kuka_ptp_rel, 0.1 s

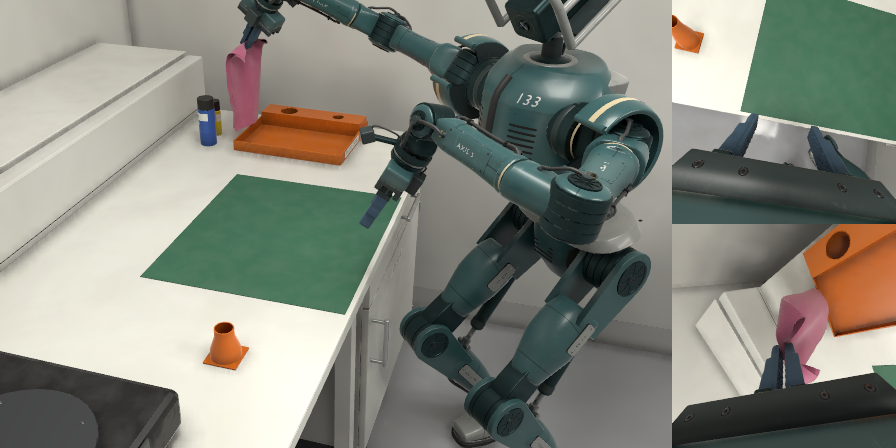R joints 125 87 -96 73 -119 92 -54, 391 -727 271, 28 -47 -84, -45 71 -54, 5. L joints 96 37 -85 120 81 -74 42, 431 40 167, 34 -32 -88, -69 -73 0, 70. Torso joints 264. Base. Camera 1016 1086 824, -38 -78 -50, -90 44 1

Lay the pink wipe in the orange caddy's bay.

R: PTP_REL {A1 -0.71, A2 1.41, A3 -0.17, A4 2.11, A5 0.47, A6 -0.30, A7 0.86}
R: GRIP(3.5)
